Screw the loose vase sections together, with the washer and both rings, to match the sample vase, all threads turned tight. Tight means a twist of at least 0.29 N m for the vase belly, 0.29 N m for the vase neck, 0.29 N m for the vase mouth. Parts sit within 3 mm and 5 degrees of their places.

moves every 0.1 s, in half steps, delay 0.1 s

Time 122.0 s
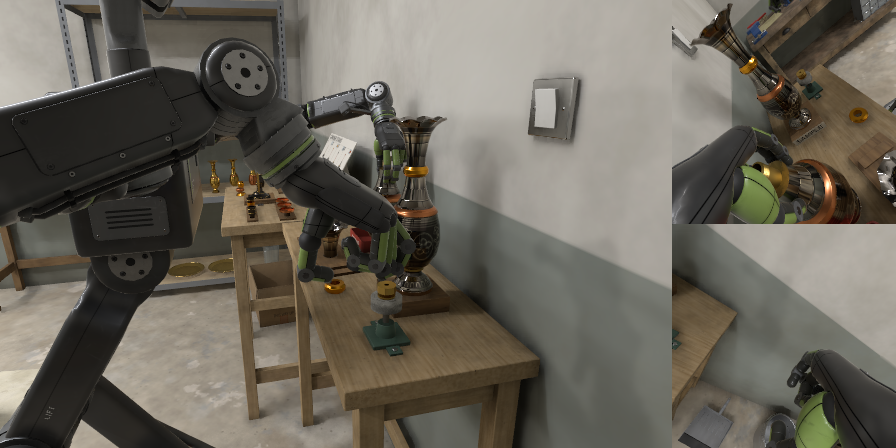C517 R506549348500600500600500505027t517518606i516576608m506544574r490540566l479539559e422521304 L535552514500600500478500598041t518483624i524428625m506426625r489457556l478458551e462521550

L499498502500420500500t499508500i500489500m500490500r500501502l500501501
L495498502498406499500t497508500i500490500m500492500r500502506l501502505
L496496500498404499500t497504500r500501504l500501503e447480533
L496496498500406500500t498500500i500498500r501502504l501502506
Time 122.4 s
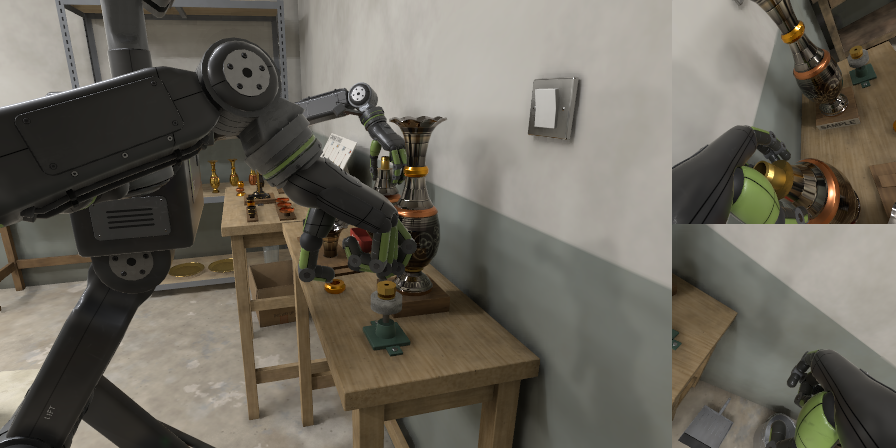C517 R506549348500600500600500505027t517518606i516576608m506544574r490540566l479539559e422521304 L535553514499600500429499571059t517491624i524417625m506417625r490459559l478460554e453521557

L498496499500408500500r500501505
L498498499500408500500
L498498499500406500500r500499503l500500502
L498500499500402500500r500500502
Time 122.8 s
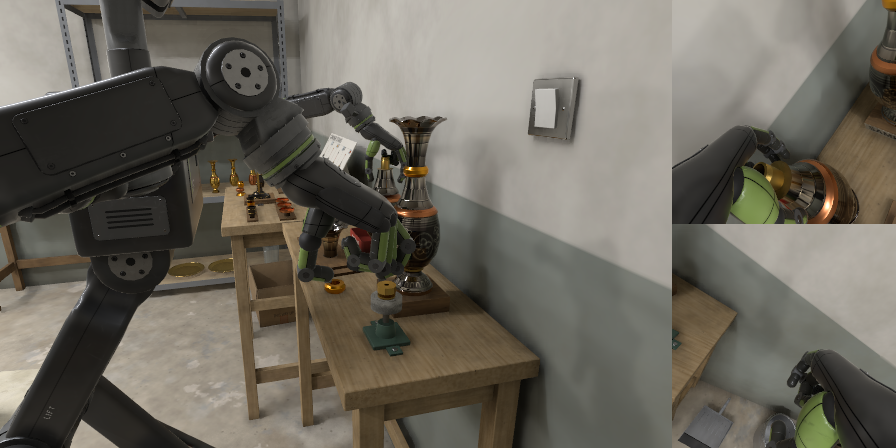C517 R506549348500600500600500505027t517518606i516576608m506544574r490540566l479539559e422521304 L535552514499600500400499510059t515490624i524416625m506416625r490460564l479461558e448516559

L500498500500400500500l500500501
L500498500502398501500r500500501e563480458
L500498500502398501500
L500498500501398503500
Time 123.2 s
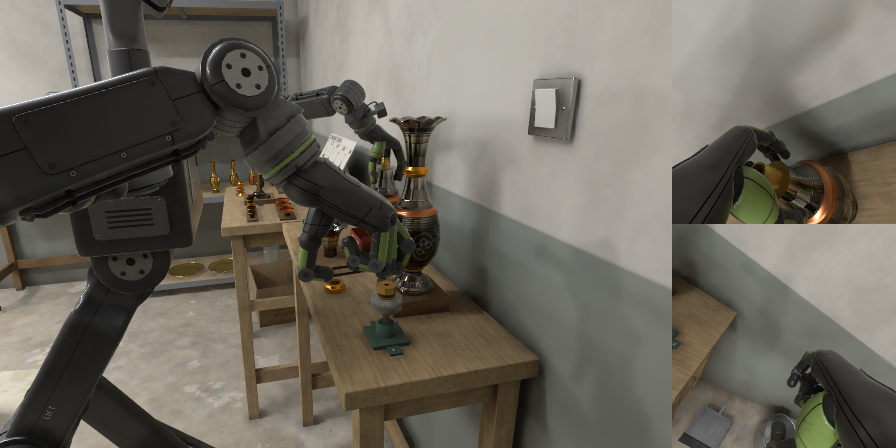C517 R506549348500600500600500505027t517518606i516576608m506544574r490540566l479539559e423521304 L535552514500600499420500440059t515490624i524416625m506416625r490460566l478461559e457513554

L497500501501398503500e568466434
L496500500501424503500e546454448
L497496503502464501500
hold
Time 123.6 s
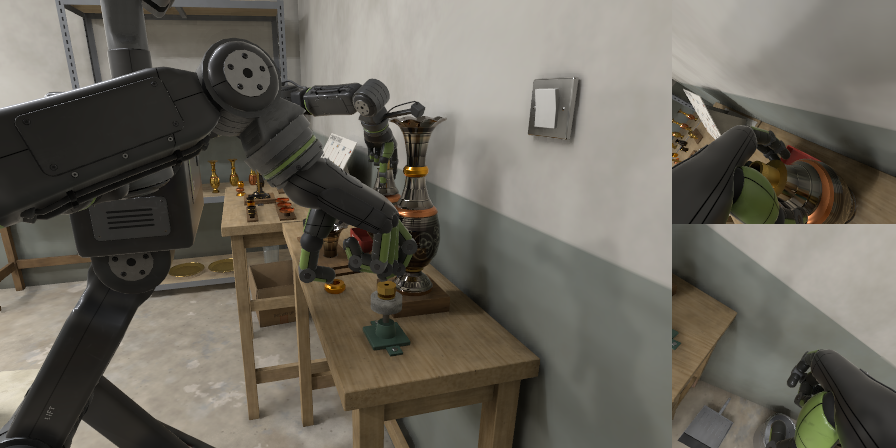C517 R507549348500600500600500505027t517518606i516576608m506544574r490540566l479539559e423521304 L536552514500600500469500405059t515490624i524416625m506416625r490460566l478461559e469507542

hold
L497498501
hold
hold
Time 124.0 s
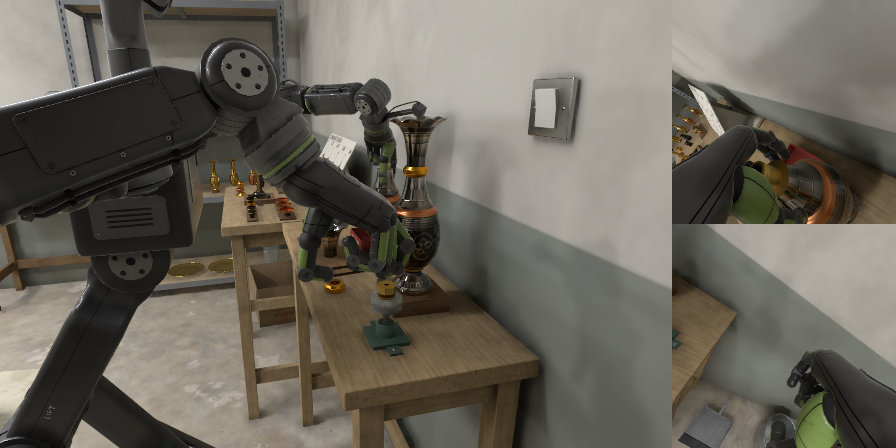C517 R506549348500600500600500505027t517518606i516576608m506544574r490540566l479539559e422521304 L535552514500600500470500405059t515490624i524416625m506416625r490460566l478461559e470506541

L498498499
hold
hold
Lt500499500i500502500m500501500
L494500504t500488500i500513500m500512500
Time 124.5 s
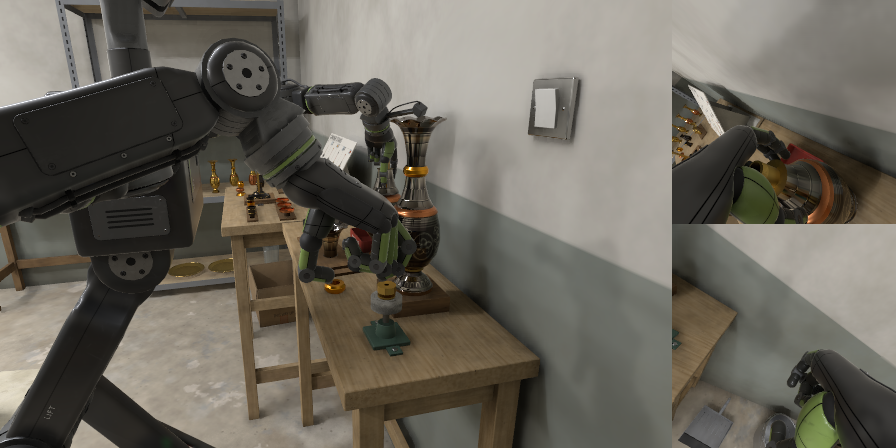C517 R507549348500600500600500505027t517518606i516576608m506544574r490540566l479539559e422521304 L535552514500600500470500405059t515490624i524416625m506416625r490460566l478461559e470506541

L491502505
L493504506t500489500i500512500m500512500
L494506504t500497500i499500500m500501500
L495508502499524502500t500492499i499503500m500503499r500500499l500500499
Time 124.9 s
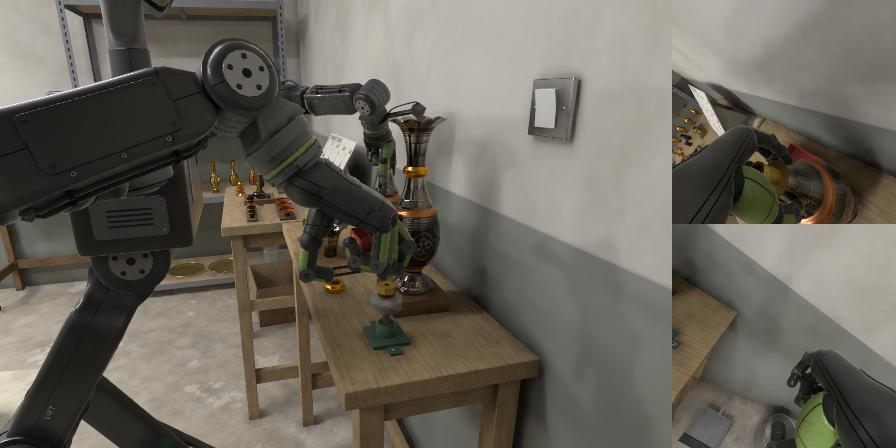C517 R507549348500600500600500505027t517518606i516576608m506544574r490540566l479539559e422521304 L535553514500600500470500405042t515483625i524427625m506425626r490460566l478461559e470507542

L496510500499564502500t501484497i498506499m500507498r500500497l501500497
L495510502500588500500t500479495i499512498m500511497
L494510504498596499500r500500497
L497512503497598501500t500479495i499513497m500513497r500500497l501499497
